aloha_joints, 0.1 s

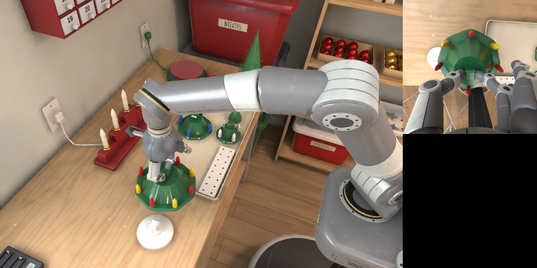R joints -44 34 -40 90 0 77 67, 623 148 162, 0 -3 -100, 1 -100 3, 18, tips 0 -21 175, 30 98 175, 0 20 177, -30 104 173. Torso joints 743. Camera 322 626 896, 26 -65 -72, -92 -40 3
[-0.762, 0.590, -0.693, 1.565, -0.003, 1.339, 1.174, 0.12, 0.000, -0.021, 0.175, 0.030, 0.098, 0.175, 0.000, 0.020, 0.177, -0.030, 0.104, 0.173, 0.743]

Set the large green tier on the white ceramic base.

[-0.794, 0.597, -0.688, 1.556, -0.002, 1.342, 1.212, 0.02, 0.000, -0.003, 0.167, 0.030, 0.098, 0.175, 0.000, -0.009, 0.163, -0.030, 0.108, 0.170, 0.743]
